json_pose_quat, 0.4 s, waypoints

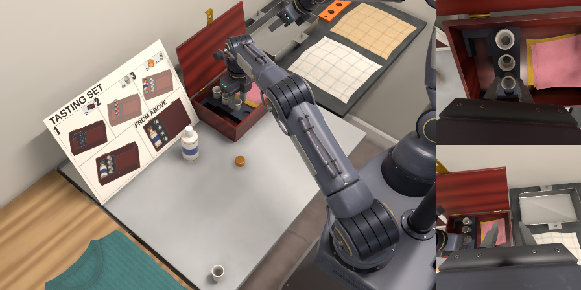R 629 -258 245, 57 0 -82, 0 -100 0, 45. L 615 -47 67, -1 0 -100, -15 -99 0, 37. Base. Camera 23 764 1149, 39 -47 -80, -76 -64 1
{"right": {"position": [0.629, -0.258, 0.245], "rotation": [0.001, -0.954, 0.001, -0.301], "gripper": 0.045}, "left": {"position": [0.615, -0.047, 0.067], "rotation": [0.000, 0.997, -0.076, -0.004], "gripper": 0.037}, "base": [0.000, 0.000, 0.000]}

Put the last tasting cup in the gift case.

{"left": {"position": [0.614, -0.045, 0.076], "gripper": 0.044}}
